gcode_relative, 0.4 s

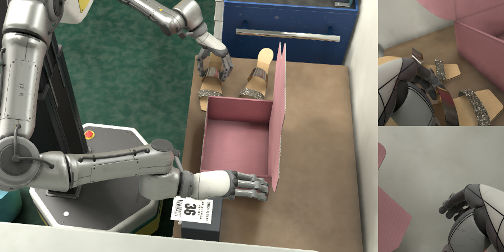R 599 -465 1072, 69 17 -70, 72 -11 68, 91, tips 10 -2 134, 25 105 135, 6 104 135, -11 105 131. L 458 105 841, -3 -37 -93, -100 7 0, 57, tips 13 -15 134, 25 -90 135, 6 -86 135, -12 -84 131. Base. Camera 554 -1181 2315, -8 58 -81, 99 13 0

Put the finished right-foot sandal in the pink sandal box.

T1 G91 G1 X0.0 Y0.0 Z0.0 A0.0 B0.0 C0.0 S90.9
T2 G91 G1 X2.0 Y-0.7 Z10.3 A0.0 B0.0 C0.0 S41.6
T2 M100 (thumb) 0.0 -1.0 -0.4
T2 M100 (index) -0.3 1.9 -0.5
T2 M100 (middle) 0.0 1.5 0.0
